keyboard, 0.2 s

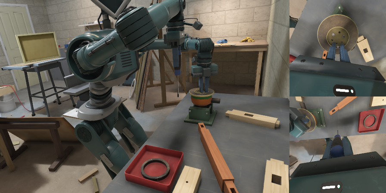R 114 146 751, 0 100 0, -35 0 -94, 28. L 255 311 863, 1 100 1, 100 -1 4, 14. Base. Camera 1227, -3 34 94, 100 10 0

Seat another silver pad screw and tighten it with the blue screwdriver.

R> x27 L> f1
